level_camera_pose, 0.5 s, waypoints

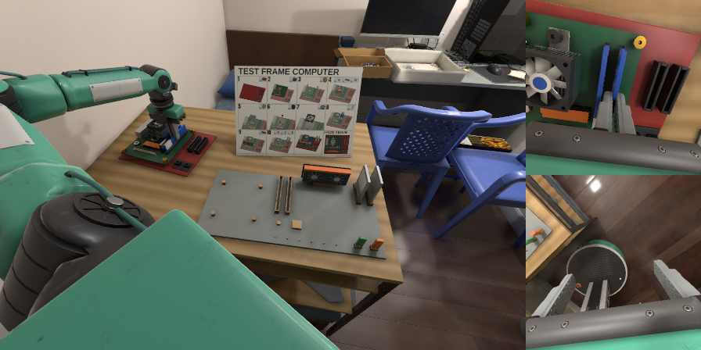R 430 289 66, 0 100 0, 77 0 -64, 110. L -321 513 672, 0 100 1, 95 0 -31, 5. Base. Head 40 47. Camera 572, 0 73 68, 100 0 0
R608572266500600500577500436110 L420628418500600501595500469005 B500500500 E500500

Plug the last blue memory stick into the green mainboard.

R608572267500600500577500436110 L420629418500600501595500469000
